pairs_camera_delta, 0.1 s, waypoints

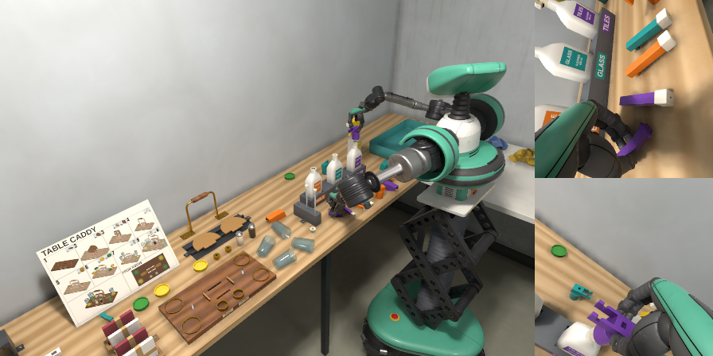R 445 -250 1909, 7 85 52, -68 -34 65, 19, tips 15 27 124, 23 61 126, 6 61 126, -10 42 56, -22 42 51. L 305 164 1756, -33 75 57, -22 53 -82, 9, tips 15 -31 124, 23 -56 125, 7 -54 126, -10 -40 61, -21 -40 55. Base. Camera 1100, -7 -85 -52

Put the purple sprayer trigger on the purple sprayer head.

R: position x=+0 y=+0 z=+0 rotation rx=+0.0 ry=-0.2 rz=-0.1 grip=-14 thumb thumb_x=+2 thumb_y=+17 thumb_z=-5 index index_x=-1 index_y=-8 index_z=-3 middle middle_x=-1 middle_y=-8 middle_z=-4 ring ring_x=-1 ring_y=+0 ring_z=+0 little little_x=+1 little_y=+0 little_z=+0 | L: position x=+0 y=+0 z=+0 grip=-9 thumb thumb_x=+1 thumb_y=-13 thumb_z=-4 index index_x=-1 index_y=+6 index_z=-2 middle middle_x=-1 middle_y=+7 middle_z=-3 ring ring_x=+0 ring_y=+0 ring_z=-2 little little_x=+0 little_y=+0 little_z=-2 | base forward=+0 left=+0 turn_left=+0.0
